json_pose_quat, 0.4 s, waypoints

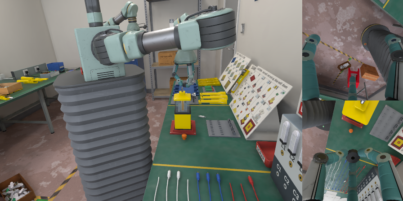R 351 -214 294, 0 0 -100, 80 -60 0, 26, tips 0 -20 146, 18 11 146, -18 10 146. L 304 450 432, 0 0 -100, 50 -87 0, 142, tips 0 82 147, 71 -41 147, -71 -41 147. Base. Camera -35 -911 532, 28 89 -37, 94 -33 -8
{"right": {"position": [0.351, -0.214, 0.294], "rotation": [0.002, 0.895, 0.447, 0.000], "gripper": 0.026, "thumb": [0.000, -0.020, 0.146], "index": [0.018, 0.011, 0.146], "middle": [-0.018, 0.010, 0.146]}, "left": {"position": [0.304, 0.450, 0.432], "rotation": [0.000, -0.966, -0.259, -0.001], "gripper": 0.142, "thumb": [0.000, 0.082, 0.147], "index": [0.071, -0.041, 0.147], "middle": [-0.071, -0.041, 0.147]}, "base": [0.000, 0.000, 0.000]}

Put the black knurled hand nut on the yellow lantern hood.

{"right": {"position": [0.377, -0.139, 0.290], "rotation": [-0.001, 0.698, 0.716, 0.001], "gripper": 0.011, "thumb": [0.000, -0.014, 0.143], "index": [0.010, 0.008, 0.143], "middle": [-0.011, 0.005, 0.143]}, "left": {"position": [0.304, 0.451, 0.432], "rotation": [0.000, -0.966, -0.259, -0.002]}}
